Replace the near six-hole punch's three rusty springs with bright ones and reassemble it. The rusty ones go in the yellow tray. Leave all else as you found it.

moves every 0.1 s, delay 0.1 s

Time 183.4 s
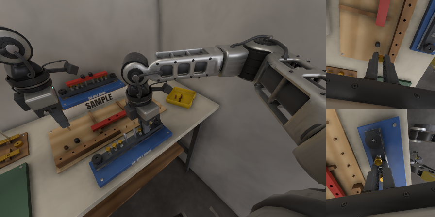C542 R486587319500600500564500423009e558529324 L428572313500600500564500423011e391505252

hold
hold
R500500500500500500513
hold
hold
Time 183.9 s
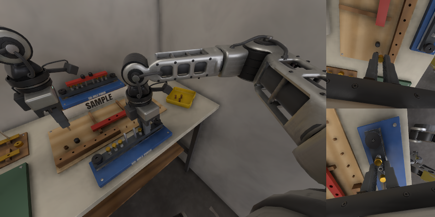C542 R486587319500600500564500423022e558529324 L428572313500600500564500423011e391505252

hold
R500498500e501496500
R500493500e500494500
R500487500e499490499
R500481500e500489499
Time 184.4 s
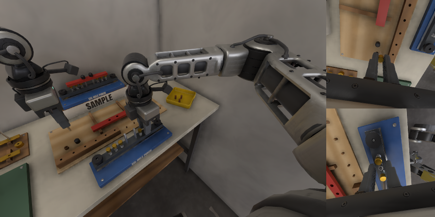C542 R486587319500600500564500423022e558529324 L428573313500600500564500423011e391506253

R503481510 L503499501
R507486529 L509498502
R511495544500500500508 L519499502
R513499551 L531498503
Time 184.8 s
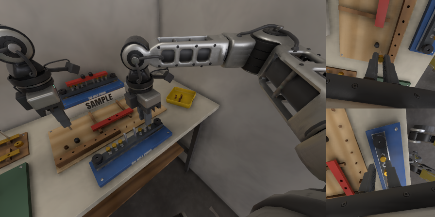C542 R487579324500600500564500423022e559524323 L430572314500600500564500423011e392505254

R514502552 L540497504
R514505552 L547496506
R513507552 L550496506e530492523
R512508552 L551496505e532492522
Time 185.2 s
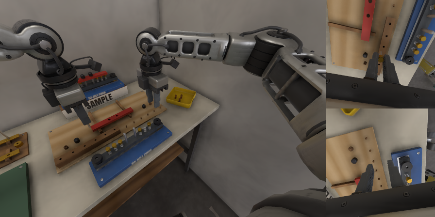C542 R493579347500600500564500423030e561526323 L446570315500600500564500423011e400503261

R512508548 L550496506e533495521
R510508543 L550498506e535498521
R508508533 L549500505e535500519
R505506521 L545502505e534501516
